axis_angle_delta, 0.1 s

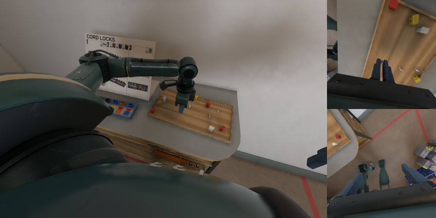R 343 -176 1032, 0 0 -100, 0 -100 0, 110. L 446 237 840, -1 -1 -100, 92 40 -1, 8. Base. Head 40 48. Camera 90 50 1281, 52 43 -74, 64 -77 0

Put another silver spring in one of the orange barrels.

left position: -0.7 1.6 1.0; gripper: 0.0
